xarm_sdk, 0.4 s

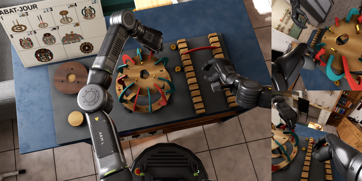R 470 -76 221, 13 35 -93, 99 -2 13, 16, tips 15 31 124, 24 62 126, 6 62 126, -10 40 66, -21 39 60. L 590 125 168, 13 -14 -98, 38 92 -9, 0, tips 15 -37 124, 24 -53 125, 6 -52 125, -10 -43 56, -22 -42 51. Base. Camera 138 190 1165, 27 1 -96, 0 -100 -1
right.set_servo_cartesian([469.7, -75.9, 220.9, 172.1, -20.2, 91.6])
right.set_gripper_position(139)
right.move_thumb(14.7, 31.4, 124.3)
right.move_index(24.1, 62.0, 125.7)
right.move_middle(6.0, 62.2, 125.6)
right.move_ring(-9.9, 40.0, 65.6)
right.move_little(-21.2, 38.8, 59.5)
left.set_servo_cartesian([589.7, 124.8, 168.2, -175.0, 9.8, 158.5])
left.set_gripper_position(1)
left.move_thumb(14.9, -37.3, 123.9)
left.move_index(23.6, -53.0, 125.0)
left.move_middle(6.5, -51.9, 124.9)
left.move_ring(-10.1, -42.9, 55.9)
left.move_little(-21.9, -41.7, 50.8)
base.move(0.0, 0.0, 0.0)

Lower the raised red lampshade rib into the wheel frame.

right.set_servo_cartesian([469.4, -75.5, 221.0, 172.1, -20.2, 91.7])
right.set_gripper_position(140)
right.move_thumb(14.7, 30.9, 124.3)
right.move_ring(-10.0, 40.0, 65.8)
right.move_little(-21.1, 39.5, 58.7)
left.set_servo_cartesian([590.0, 125.3, 163.1, -175.1, 9.9, 158.5])
left.set_gripper_position(0)
left.move_thumb(15.1, -52.5, 118.6)
left.move_index(22.1, -46.5, 122.5)
left.move_middle(5.6, -43.9, 120.4)
left.move_ring(-10.2, -43.1, 55.8)
left.move_little(-21.2, -40.9, 51.4)
base.move(0.0, 0.1, 0.0)
